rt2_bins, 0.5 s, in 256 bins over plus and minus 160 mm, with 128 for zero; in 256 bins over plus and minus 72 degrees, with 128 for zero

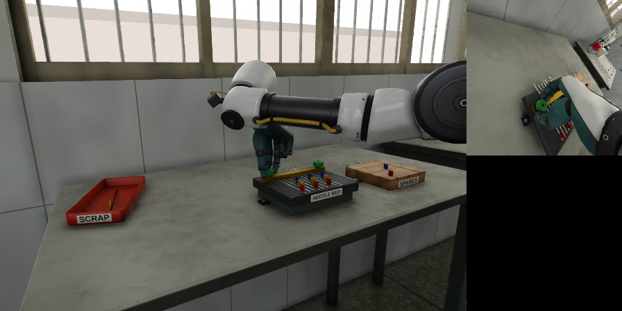R 494 -310 75, 0 0 -100, 1 -100 0, 31, tips 15 24 125, 24 70 126, 7 70 126, -10 40 64, -21 38 58. Base. Camera 238 292 267, 49 -84 -23, -87 -49 -4

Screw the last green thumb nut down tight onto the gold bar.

0 127 128 129 128 128 233 172 128 128 128 128 128 128 128 128 128 128 128 129 127 129 129 128 128 128
